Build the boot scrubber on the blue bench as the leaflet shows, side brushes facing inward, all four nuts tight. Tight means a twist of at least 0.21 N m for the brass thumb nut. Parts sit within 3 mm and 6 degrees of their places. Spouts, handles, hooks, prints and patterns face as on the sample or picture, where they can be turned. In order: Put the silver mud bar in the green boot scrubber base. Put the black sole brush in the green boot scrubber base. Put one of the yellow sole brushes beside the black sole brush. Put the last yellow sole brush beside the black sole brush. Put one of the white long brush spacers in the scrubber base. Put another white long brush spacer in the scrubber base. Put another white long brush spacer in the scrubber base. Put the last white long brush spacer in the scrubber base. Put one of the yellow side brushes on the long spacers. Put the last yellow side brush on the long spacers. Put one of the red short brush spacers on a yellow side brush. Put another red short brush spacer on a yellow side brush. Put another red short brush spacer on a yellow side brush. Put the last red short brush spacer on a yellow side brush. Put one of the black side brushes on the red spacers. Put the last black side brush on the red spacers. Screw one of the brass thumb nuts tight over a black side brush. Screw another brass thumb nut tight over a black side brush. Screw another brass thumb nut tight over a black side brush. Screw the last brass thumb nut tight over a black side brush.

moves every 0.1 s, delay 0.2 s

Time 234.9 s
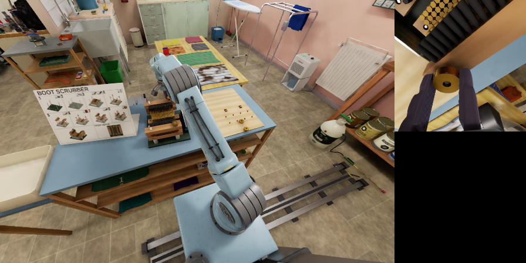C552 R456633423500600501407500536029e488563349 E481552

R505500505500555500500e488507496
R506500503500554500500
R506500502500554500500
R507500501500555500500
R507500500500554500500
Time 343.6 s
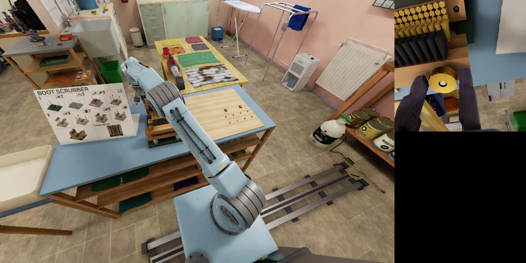C552 R425633412500600501408500462039e473576346 E481552

R506500495500449500500
R508500496500448500500
R508500498501449500500
R508500500501449500500
R508500501500449500500
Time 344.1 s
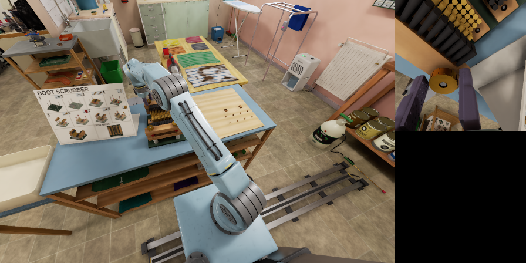C552 R429633409500600501481501402039e479569347 E481552

R508499503500448500500
R507500505500449500500
R506500505500450500500
R503500506500459500500
R501499505500471500500
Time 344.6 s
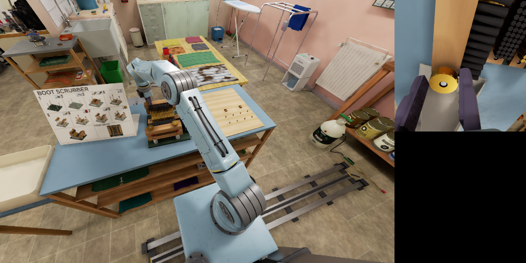C552 R433633411500600501570501429039e485566350 E481552

R499500503500484500500
R498501502500495500461
hold
hold
hold
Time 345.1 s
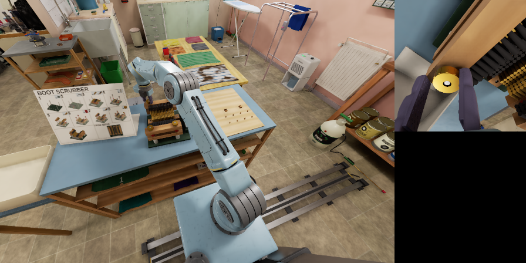C552 R433633413500600502592501460033e487569352 E481552

hold
hold
R499500499500511500500
R498500498500524500500
R497500497500536500500
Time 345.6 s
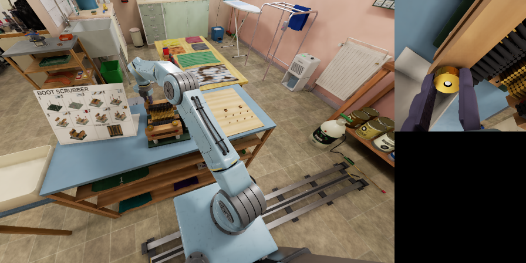C552 R433633412500600502590501457027e487569352 E481552

R496500496500546500500
R495500497500551500500
R494500498500552500500
R493500499500552500500
R493500500500551500500
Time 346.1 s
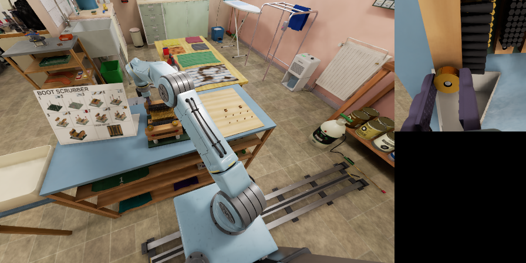C552 R431633411500600501532501405027e483568349 E481552

R494500502500551500500
R494500503500552500500
R495500504500551500500
R495500505500551500500
R496500506500551500500
